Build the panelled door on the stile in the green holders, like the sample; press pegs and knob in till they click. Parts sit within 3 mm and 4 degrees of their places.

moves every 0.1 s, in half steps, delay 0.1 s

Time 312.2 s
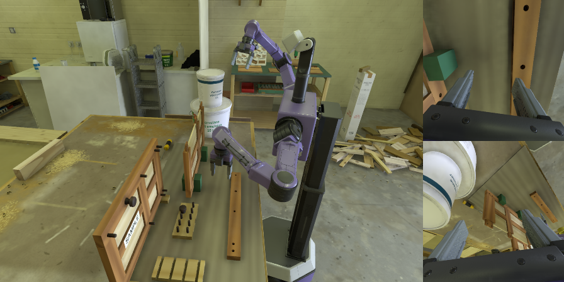C530 R539591622470591472577507437094e616593668 L513684485500600499595500469068e563643422

L501500494 B500500563
L503500496500498500500 B500500558
B500500547
L501500504 B500500530
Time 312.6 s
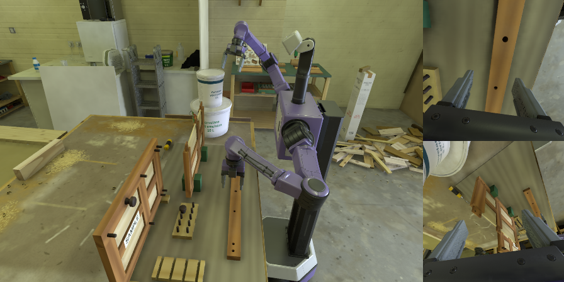C530 R526591605475591468587507452094e593593665 L526684466500600500599500487068e587644414

R501500504 L499500504500500500500
R501500506 L497498506
L497498504
hold
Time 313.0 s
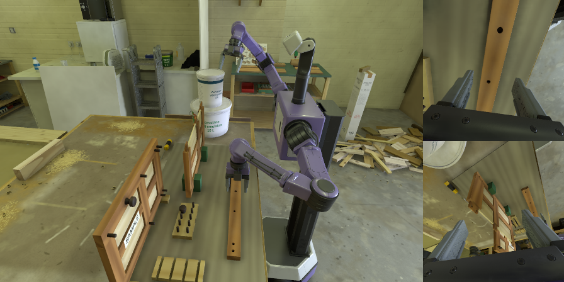C530 R524591602476591467589507455094e587593663 L528684463500600500600500490068e594644412

hold
hold
L500516498
L500536498
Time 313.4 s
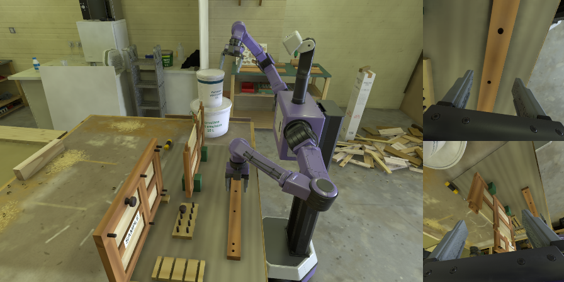C530 R524591602476591467589507455094e587593663 L528684463500600500600500490068e593644412

L501560496
L501576496
L501582496
L502576498
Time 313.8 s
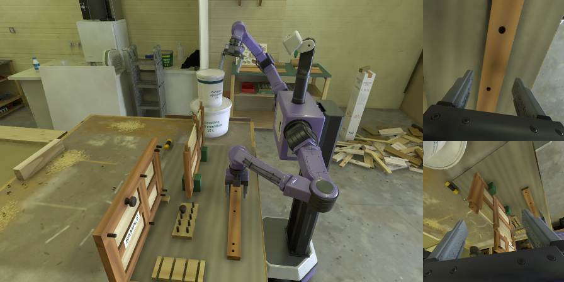C530 R524591603476591467589507455094e587593663 L528695463500600500600500490068e595645413

L502562500
L502546500
L500526500
hold
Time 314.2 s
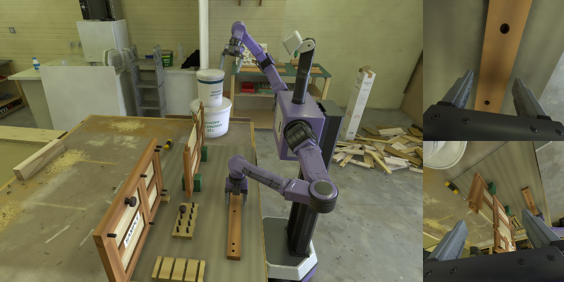C530 R524591603476591467589507455094e587593663 L528705462500600500600500490068e595646413

hold
L500500500500500500460
L500500500500500500460
L500500500500500500460
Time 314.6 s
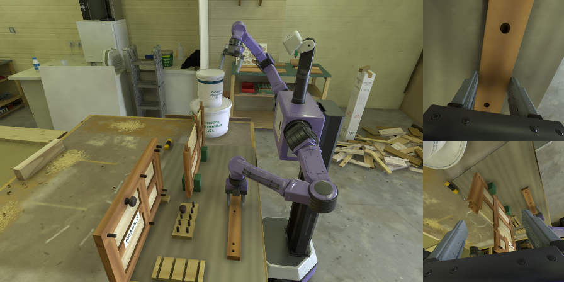C530 R524591602476591467589507455094e587593663 L528706462500600500600500490049e596646413

L500500500500500500490
L500500500500500500490
L500500500500500500490
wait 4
L500480500
L500458502502498500500
L499440506510490500500
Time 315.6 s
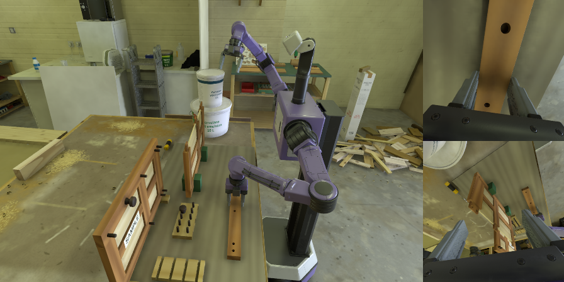C530 R524591602476591467589507455094e587593663 L528704462500600500600500490050e596646413

L498432512516482499500
L495426517525472498500
L492418523529468499500
L489412526531466500500
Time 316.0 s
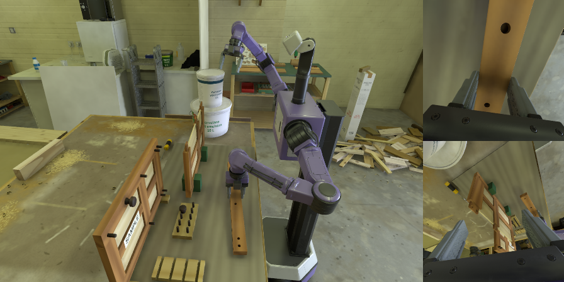C530 R524591602476591467589507455094e587593663 L528693464500599511600500502050e597648413

L489410528531466500500
L488408530529466497500
L486408532529466497500
L486408534529466497500
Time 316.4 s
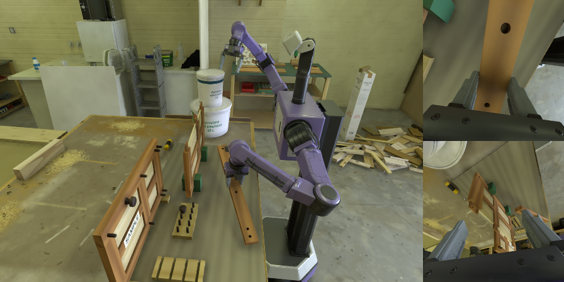C530 R524591602476591467589507455094e587593663 L526678469497596528597497523050e597651414

L483410536531466500500
L483410536531466500500e484492499
L483412536531466498500e489480496
L483412538531466498500e491470494
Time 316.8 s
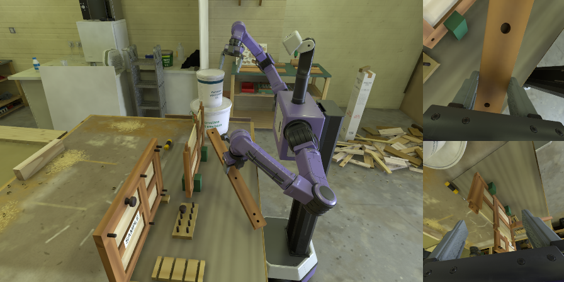C530 R524591602476591467589507455094e587593663 L523665474491590542591491539050e594651414

L481414537531466498500e489470496
L479416539531466498500e493472495
L479418539531466498500e491474496
L479420539531466498500
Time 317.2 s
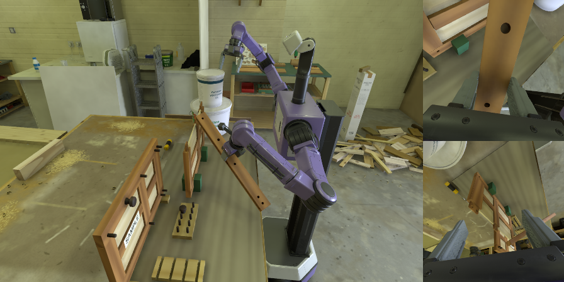C530 R524591602476591467589507455094e587593663 L519648482481580557580479557050e592646413

L479422539531466498500
L476424540533466498500e494480497
L476426540533468498500
L476430540533468498500
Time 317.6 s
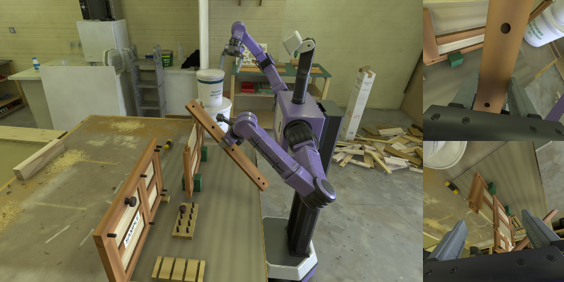C530 R524591602476591467589507455094e587593663 L515635488470569566566466567050e591643412

L474432540533468498500
L474436540533468498500
L472438540533468498500
L472442540533468498500
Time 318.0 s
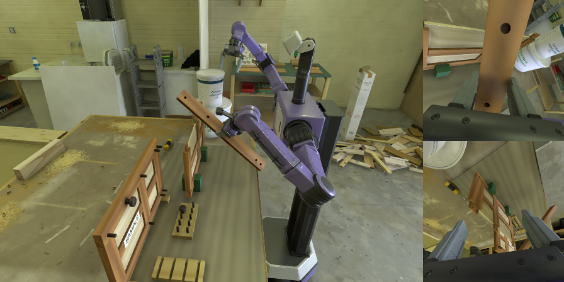C530 R524591602476591467589507455094e587593663 L512625494459558570553453570050e589640412

L472444540533468498500
L472448540533468498500
L472450542533468498500
L470454541533468500500
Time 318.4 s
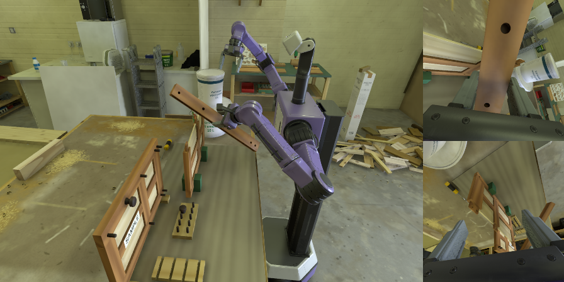C530 R524591602476591467589507455094e587593663 L506615502444543571536436568050e587636412

L470458539533468500500
L470464539533468500500
L468470539533468500500
L468474539533468500500
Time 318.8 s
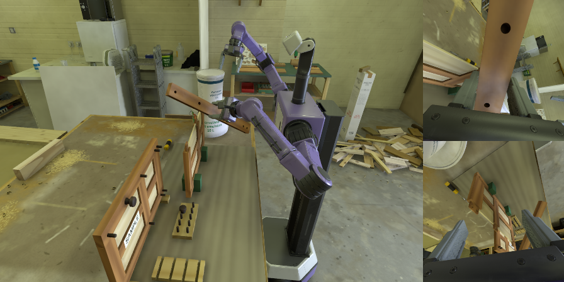C530 R524591602476591467589507455094e587593663 L501608508431531565522423560050e585630413

L468478539533468500500
L468484539532468502500e462450517
L468488539532468502500e458448521
L466496539532468502500e451446525
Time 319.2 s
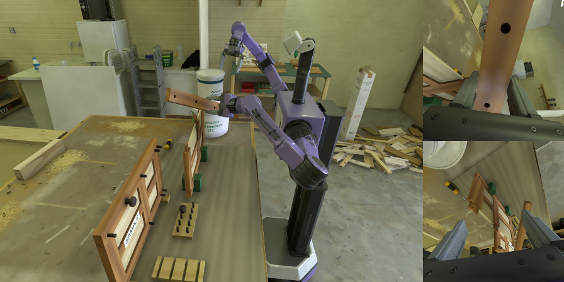C530 R524591602476591467589507455094e587593663 L495605514419519555511412547050e580621415

L467500537532468502500e447440533
L467506537532468504500e442440540
L467514535532468504500e438440548
L467522535532468504500
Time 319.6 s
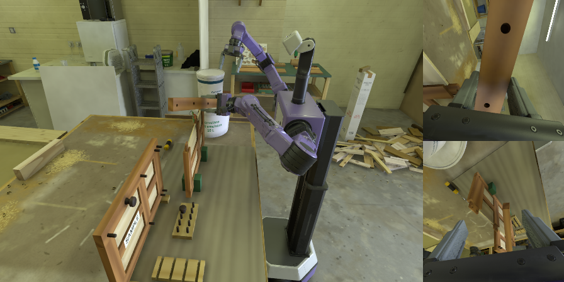C530 R524591602476591467589507455094e587593663 L489605520409510540503405530050e571611420

L468530531532468504500
L468540529532468504500
L473548524530468503500e423472575
L481552517526472501500e429494564
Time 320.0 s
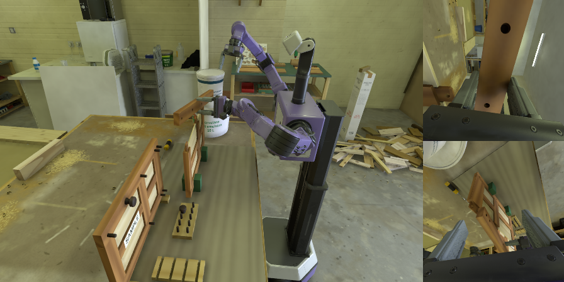C530 R524591603476591467589507455094e587593663 L484610525403503524501401514050e559602431

L488554510520480500500e440514548
L495552505512488500500e455530526
L498548502e468538510
L500532498e481530503
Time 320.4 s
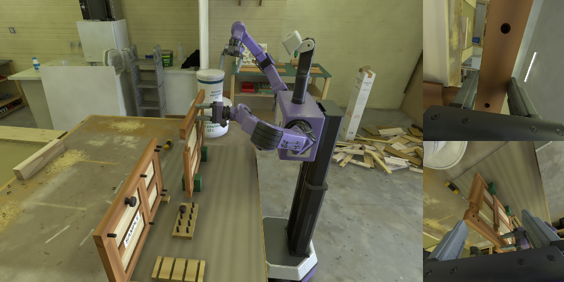C530 R524591603476591467589507455094e587593663 L481619527401501511500400501050e548602440

L502516498
hold
hold
L502498500502500502500
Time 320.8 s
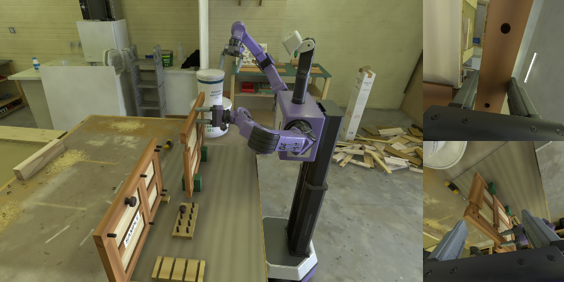C530 R524591602476591467589507455094e587593663 L481623527400500510500400501050e546606440

L500498500
hold
hold
L502496502500498500500
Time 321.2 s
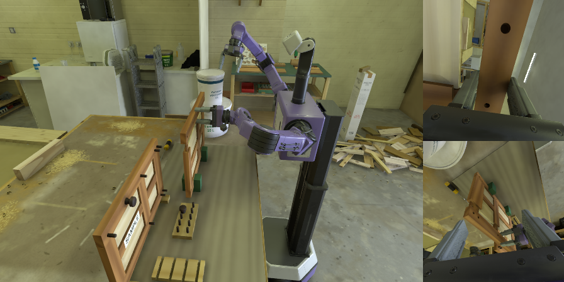C530 R524591602476591467589507455094e587593663 L481623527400500510500400500050e546606440

L502496502502496498500e493504507
L501498504502496498500e490506508
L502504502e493508505
L502508502e493510503
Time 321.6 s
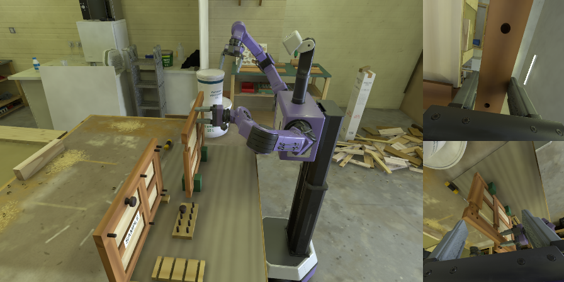C530 R524591603476591467589507455094e587593663 L481623527400501508499400499050e545606441

L502510500e494512501
L502512500e494514501
L502512500e494512501
L500512500e496510501
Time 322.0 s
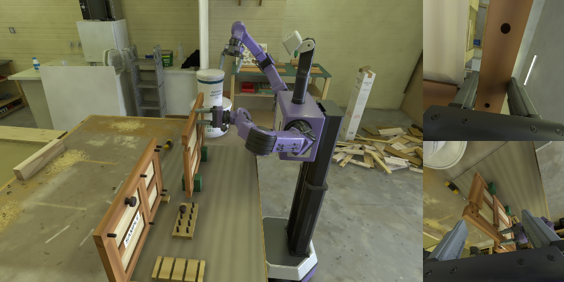C530 R524591602476591467589507455094e587593663 L481625528400501508499400499050e544608441

L500512500e494514501
L500514500
L502512500
L502514498
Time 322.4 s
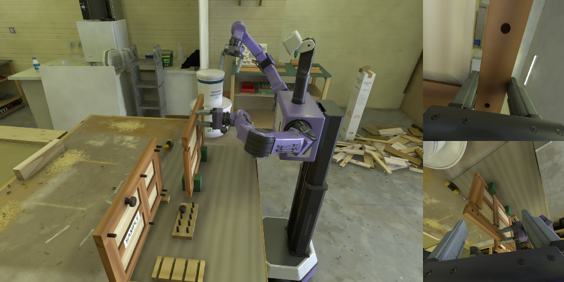C530 R524591603476591467589507455094e587593663 L481628528400501508499400499050e543610441

L502514500e494516501
L500512500
L500512500
L500512500
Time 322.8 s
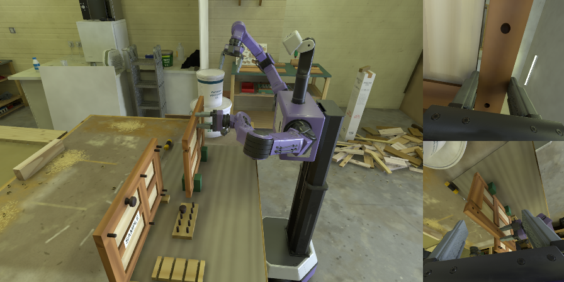C530 R524591603476591467589507455094e587593663 L481630528400501508499400500050e542612441

L502514500
L502514500
L502512500
L500508500
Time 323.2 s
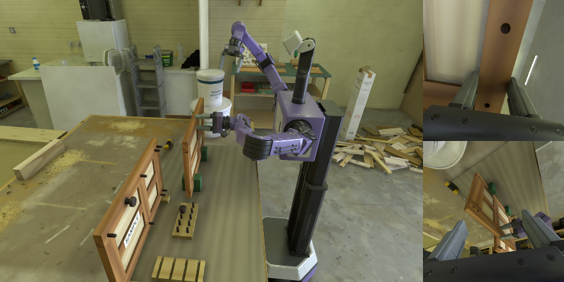C530 R524591603476591467589507455094e587593663 L481633528400501508499400499050e541614442

hold
hold
hold
L500502500
hold
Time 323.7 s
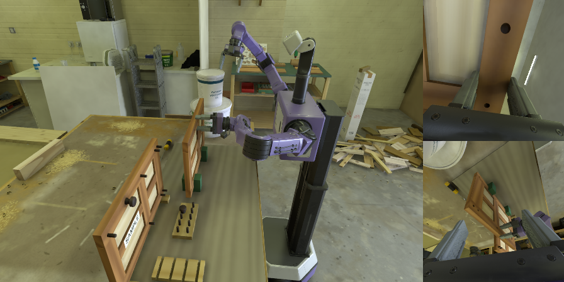C530 R524591603476591467589507455094e587593663 L481634528400500508500400500050e541614442

L500500500
L500500500500500500500
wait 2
R486508485500498500460 L500500500500500500510
R471516468500496500460 L502500500500500500505
R451526444500492498463 L519502497500500498500
R434532425498488498500 L536496494501500496500
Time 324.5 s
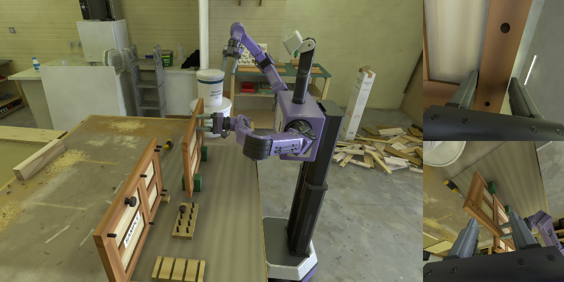C530 R522592600477591467590507456046e586592662 L481634528400500508500400500055e541614442

R424536413499486496500 L537472484501498484500
R422536406498484498500 L530444471499498471467
R420536404500482498500 L522428447499498461500
R420538404498480498500 L520432424500500455500
